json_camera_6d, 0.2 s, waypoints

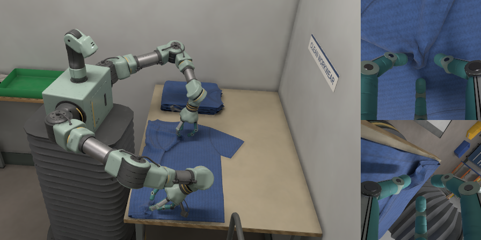R -100 333 1388, -76 51 41, -65 -59 -47, 36, tips 0 -26 147, 23 13 146, -23 13 146. L 15 61 1781, -26 77 58, -28 -63 72, 46, tips 0 31 146, 27 -16 146, -27 -16 147. Base. Camera 1936, 4 -81 -58
{"right": {"position": [-0.100, 0.333, 1.388], "rotation": [-0.004, 0.621, -0.784, -0.654, -0.595, -0.468], "gripper": 0.036, "thumb": [0.000, -0.026, 0.147], "index": [0.023, 0.013, 0.146], "middle": [-0.023, 0.013, 0.146]}, "left": {"position": [0.015, 0.061, 1.781], "rotation": [-0.924, -0.027, -0.381, -0.279, -0.633, 0.722], "gripper": 0.046, "thumb": [0.000, 0.031, 0.146], "index": [0.027, -0.016, 0.146], "middle": [-0.027, -0.016, 0.147]}, "base": [0.000, 0.000, 0.000]}

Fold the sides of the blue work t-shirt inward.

{"right": {"position": [-0.084, 0.319, 1.384], "rotation": [0.060, 0.653, -0.755, -0.747, -0.472, -0.469], "gripper": 0.036, "thumb": [0.000, -0.026, 0.147], "index": [0.023, 0.013, 0.147], "middle": [-0.023, 0.013, 0.147]}, "left": {"position": [0.026, 0.045, 1.769], "rotation": [-0.930, 0.006, -0.367, -0.291, -0.622, 0.727], "gripper": 0.046, "thumb": [0.000, 0.031, 0.146], "index": [0.028, -0.016, 0.146], "middle": [-0.027, -0.016, 0.147]}, "base": [0.000, -0.001, 0.001]}
